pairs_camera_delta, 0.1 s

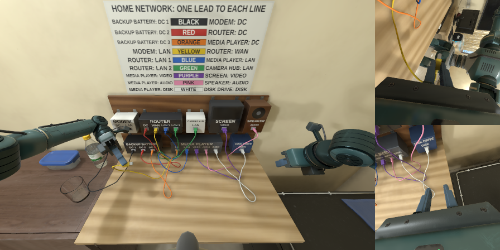R 343 136 461, 0 43 90, 100 0 0, 30. L -245 145 504, 66 71 -25, 22 -51 -83, 12. Base. Head 0 34. Camera 589, 0 -83 -56

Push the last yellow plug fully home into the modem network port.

R: position x=+0 y=+0 z=+0 | L: position x=-7 y=-17 z=+7 rotation rx=-3.5 ry=-5.2 rz=-6.6 grip=-12
